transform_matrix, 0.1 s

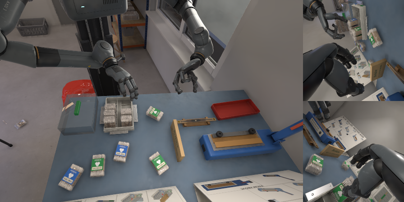R 485 -50 124, 53 -5 -84, 84 17 52, 60, tips 17 8 124, 27 85 125, 6 85 124, -13 40 66. L 601 177 153, 82 -38 -43, 43 90 1, 52, tips 17 -12 124, 27 -81 125, 6 -81 125, -13 -40 67. Camera 869 -224 617, -49 39 -78, 53 84 8
right matrix: -0.120 0.837 0.534 0.485 0.983 0.174 -0.052 -0.050 -0.136 0.519 -0.844 0.124; gripper: 0.060; thumb: 0.017 0.008 0.124; index: 0.027 0.085 0.125; middle: 0.006 0.085 0.124; ring: -0.013 0.040 0.066
left matrix: -0.382 0.428 0.819 0.601 0.196 0.904 -0.381 0.177 -0.903 0.015 -0.429 0.153; gripper: 0.052; thumb: 0.017 -0.012 0.124; index: 0.027 -0.081 0.125; middle: 0.006 -0.081 0.125; ring: -0.013 -0.040 0.067

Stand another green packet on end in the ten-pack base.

right matrix: -0.021 0.855 0.518 0.490 1.000 0.020 0.009 -0.041 -0.002 0.518 -0.855 0.121; index: 0.027 0.084 0.124; middle: 0.006 0.086 0.124
left gripper: 0.053; index: 0.026 -0.081 0.125; ring: -0.013 -0.041 0.066
